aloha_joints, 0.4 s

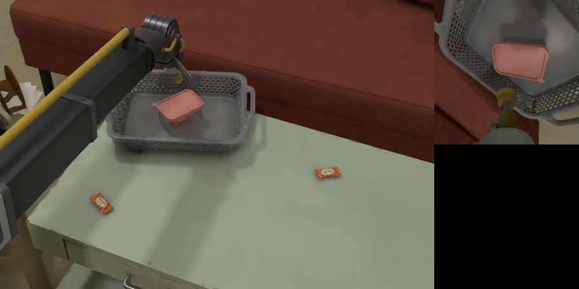R joints -87 83 210 193 0 -61 -73, 94 949 580, 2 38 -93, -34 -87 -36, 40. Torso joints 365. Camera 548 -75 1504, -23 66 -71, 94 34 2
[-1.524, 1.450, 0.210, 0.193, 0.000, -1.061, -1.268, 1.00, 0.365]

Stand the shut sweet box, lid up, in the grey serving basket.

[-1.525, 1.461, 0.166, 0.150, -0.002, -0.769, -1.267, 1.00, 0.365]
